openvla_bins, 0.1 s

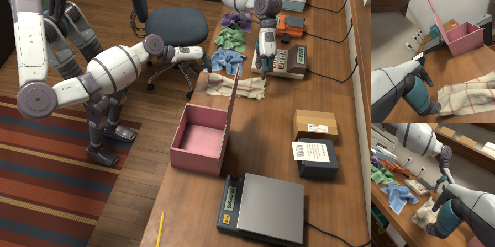R 68 -212 1398, 43 56 71, 90 -35 -26, 23, tips 21 28 153, 22 88 155, 9 54 93. L 307 -215 1375, 0 70 71, -11 -71 70, 30, tips 21 -23 153, 22 -93 154, 9 -54 93. Base. Camera 1743, 0 -66 -75

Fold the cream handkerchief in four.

127 130 132 130 136 119 49 128 128 128 128 128 128 128 128 128 128 128 128 128 128 128 66 128 128 128 128 128 128 128 128 128 128 128 128
